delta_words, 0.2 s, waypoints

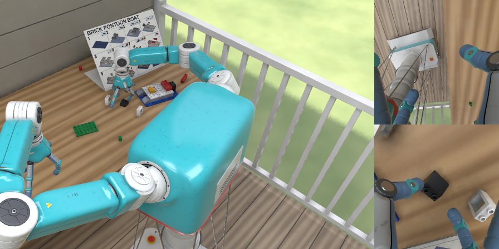R -191 1082 1312, 1 100 1, -90 1 43, 45, tips 0 -29 123, 96 0 108, 0 29 123, -95 0 110. L -337 833 651, 0 100 0, -100 0 1, 73, tips 0 43 123, 94 0 111, 0 -43 123, -93 0 111. Base. Camera 1134, 7 68 73, 99 -10 0

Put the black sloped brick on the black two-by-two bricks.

R right 2 down 16 away 3 tipaway 0 open 1t500500500i500500500m500499500r498500498 L right 0 close 1t500499500i503500497m500500499r497500497 B500500500
